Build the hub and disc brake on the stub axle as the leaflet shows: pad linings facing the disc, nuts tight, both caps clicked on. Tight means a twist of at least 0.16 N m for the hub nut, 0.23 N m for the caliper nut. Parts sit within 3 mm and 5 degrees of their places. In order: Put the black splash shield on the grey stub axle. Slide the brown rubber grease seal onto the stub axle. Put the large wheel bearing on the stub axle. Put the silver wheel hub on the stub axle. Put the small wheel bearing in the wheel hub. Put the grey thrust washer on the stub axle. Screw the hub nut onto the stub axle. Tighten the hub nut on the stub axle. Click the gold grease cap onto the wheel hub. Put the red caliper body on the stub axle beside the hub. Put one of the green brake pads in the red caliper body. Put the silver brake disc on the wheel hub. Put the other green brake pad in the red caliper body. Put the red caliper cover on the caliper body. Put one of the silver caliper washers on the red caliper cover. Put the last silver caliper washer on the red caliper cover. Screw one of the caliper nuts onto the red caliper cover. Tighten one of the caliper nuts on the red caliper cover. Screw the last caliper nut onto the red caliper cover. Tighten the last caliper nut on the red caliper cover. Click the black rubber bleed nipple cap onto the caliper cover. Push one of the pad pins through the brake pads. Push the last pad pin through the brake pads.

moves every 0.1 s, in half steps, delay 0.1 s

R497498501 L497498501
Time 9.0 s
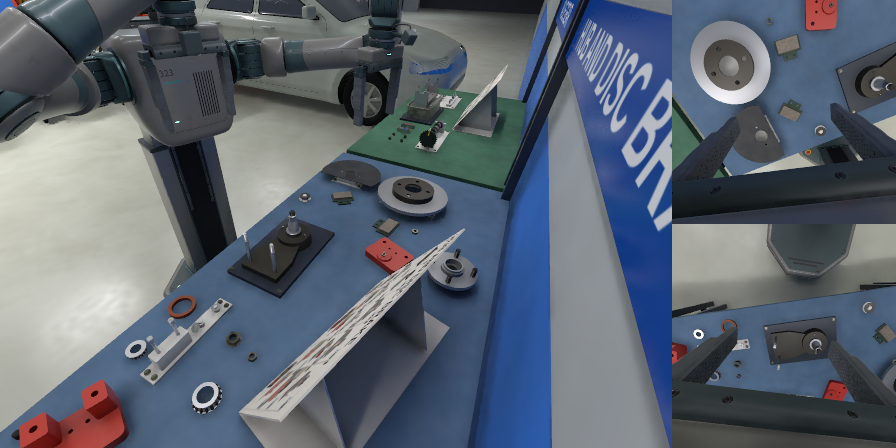C538 R431562416500600500571500571128e383533358 L530575464500600500430500429128e536544541

B500503505
B498510519
B496520537
R503498509 B495529553
B494535563
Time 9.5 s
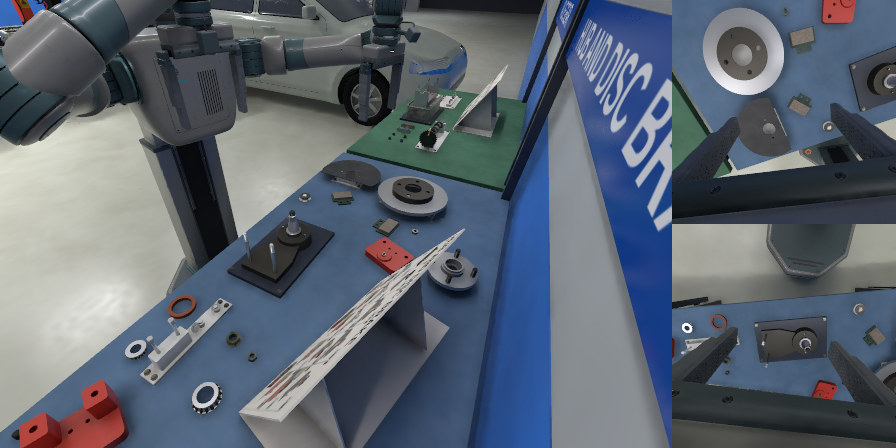C538 R442562427500600501564499577128e401533366 L537575484500600501436501423128e537544561

B493536566
B493533561
B495526550
L490494491 B497517533
B499507515
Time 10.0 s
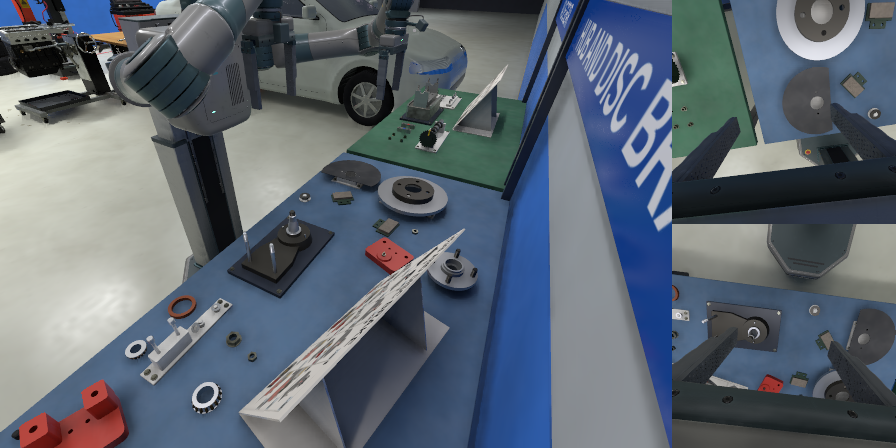C538 R466562456500600499548501588128e436533386 L548575530500600499452499412128e532544604

hold
hold
hold
hold
hold
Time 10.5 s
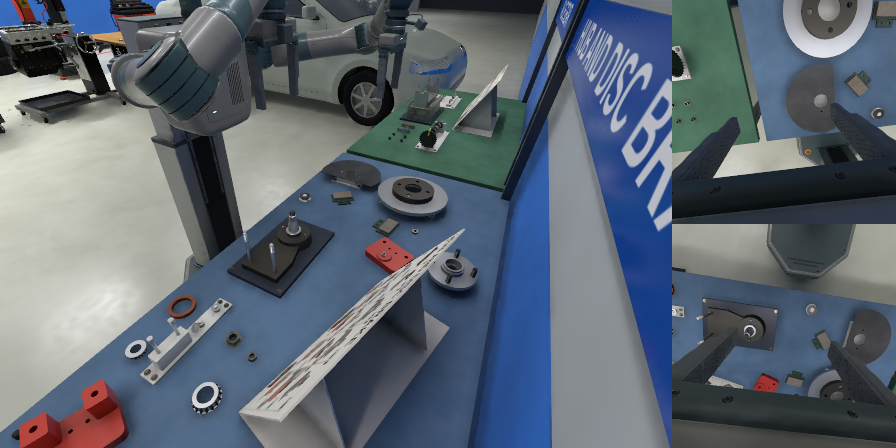C538 R466562456500600500547500588128e437533387 L548575530500600500453500412128e532544605

hold
hold
R498502499 L496500499500498500500
R508514509501506498500e500496500 L491516501500490500500e495500511
R518532522503514499500e497488501 L485538508497478501500e491498529
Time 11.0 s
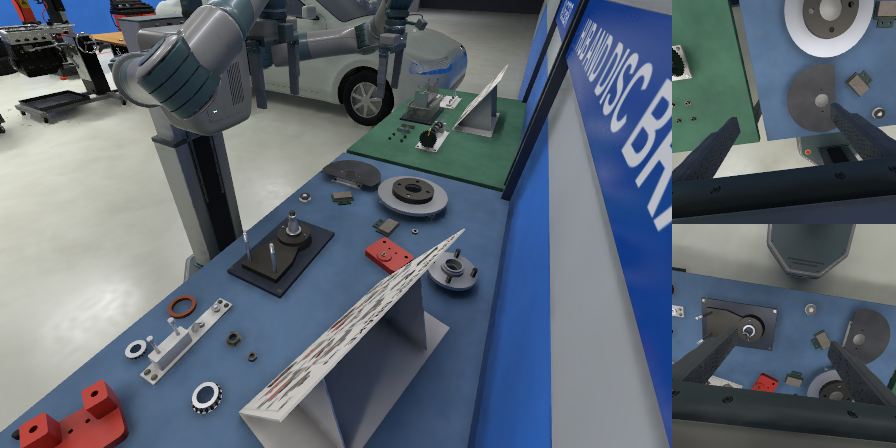C538 R467562456500600500548500588128e437533387 L548576530500600500454500411128e532545606

R534554538503528499500e494470505 L477566512495460503500e484498550
R547574550505540497500e497462510 L472586516492442506500e481510559
R562592561508554496500e515484517 L469596518491430508500e481526561
R573606569512566495482e536516526 L469598518491422510462e478538558
R577614574514576496500e552544533 L470596516490418512500
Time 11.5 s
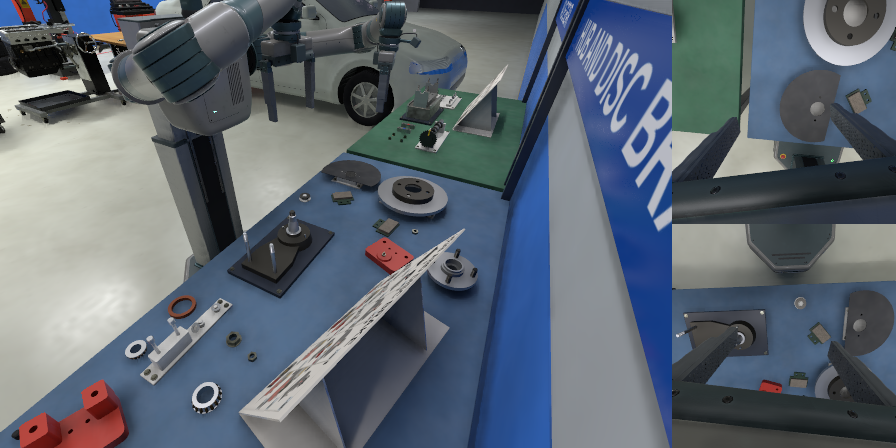C538 R477577466501600503570497572120e439528390 L543592533497600495489495401107e528547616

R579618577516582497500e558560537 L471596514492416512500
R577616576515586498500e557562539 L471592512491416514500
R575614576517586499500 L469592511493416515500
R575612576516588501500 L471592512493416517500
R575614576518586502500 L471594512495418517500
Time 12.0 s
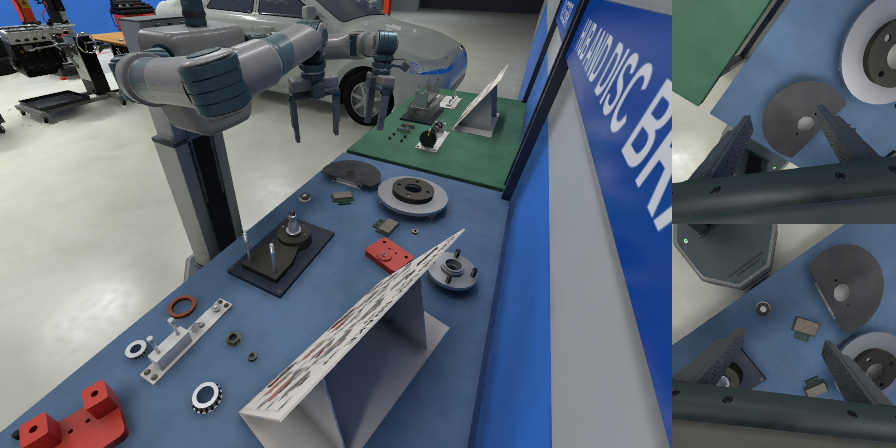C538 R492599480505599511597492522110e451539398 L538611536493599487545492411090e524555626

R577618576518586503500 L473598513497420518500
R575622574520582504500 L474600511497422518500
R567620567518574503500 L476594509497432518500
R557612558516564503500 L481584507498446514500
R543600545511550504500 L488566505499464510500
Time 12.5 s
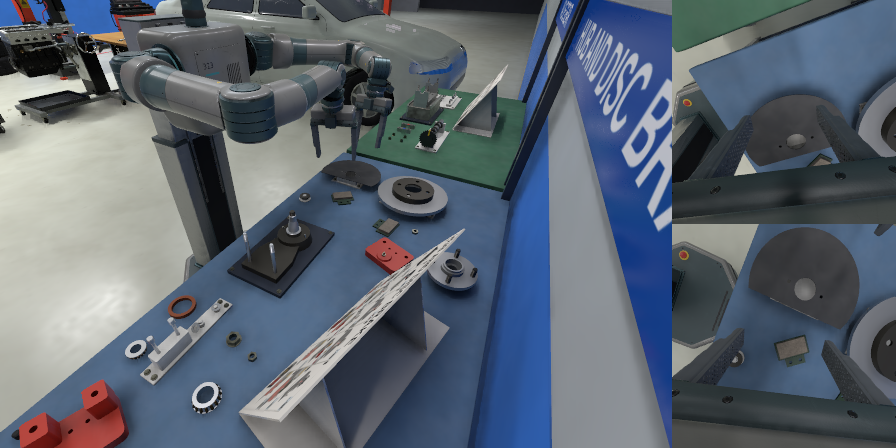C538 R507623494509598518595497469110e460556407 L534630538489598481583498444090e519563633

R532586533510538503500 L491550501498478506500
R519568521508524502500 L496530501
R509552511504516499500
R501530504
hold
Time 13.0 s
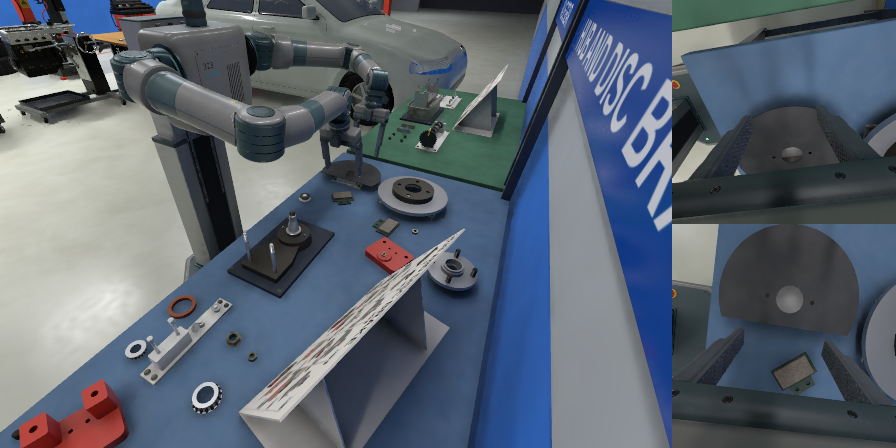C538 R511636498511597520588500453110e461566411 L533637538488597479588500452090e518566634

hold
hold
R498500499
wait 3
R496496499 L496496499
L496494499
hold
